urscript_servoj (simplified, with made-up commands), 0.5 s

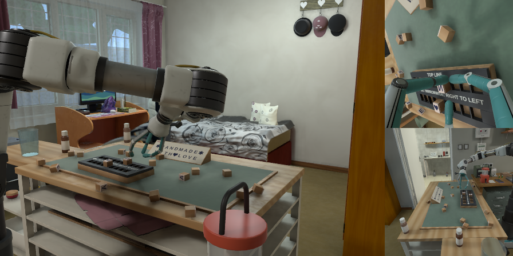R joints 74 55 -90 95 -69 44 -13, 561 -62 89, 18 65 -74, -73 -41 -54, 26, tips 0 -7 199, 6 4 199, -39 23 200. Torso joints 486. Base. Camera -362 -863 398, 84 52 -17, 53 -85 0
servoj([1.2931, 0.9614, -1.5783, 1.6663, -1.2128, 0.7751, -0.2212])
rq_move(217)
set_thumb([0.000, -0.007, 0.199])
set_index([0.006, 0.004, 0.199])
set_middle([-0.039, 0.023, 0.200])
set_torso([0.486])
set_base([0.000, 0.000, 0.0000])

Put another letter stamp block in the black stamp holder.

servoj([1.5069, 1.0896, -1.6951, 1.9589, -1.8917, 0.8630, 0.9365])
set_thumb([0.000, -0.006, 0.199])
set_middle([-0.038, 0.022, 0.200])
set_base([0.000, 0.000, -0.0001])
